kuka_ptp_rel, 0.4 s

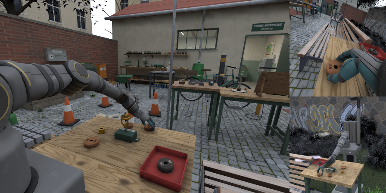R joints 160 -84 146 42 -11 61 141, 650 -61 18, 42 -16 -90, -36 -93 -1, 49, tips 13 10 104, 18 71 105, 4 72 105. Torso joints 584. Base. Camera 0 -298 361, 90 36 -25, 38 -92 2

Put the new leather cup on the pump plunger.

PTP_REL {A1 -8.41, A2 12.43, A3 -6.39, A4 18.46, A5 3.77, A6 -7.17, A7 -7.11}
GRIP(32.0)
SET_thumb({thumb_x 0.1, thumb_y 1.6, thumb_z -0.5})
SET_index({index_x 0.1, index_y -1.8, index_z -0.3})
SET_middle({middle_x 0.0, middle_y -2.0, middle_z -0.2})
SET_torso({t1 -3.4})
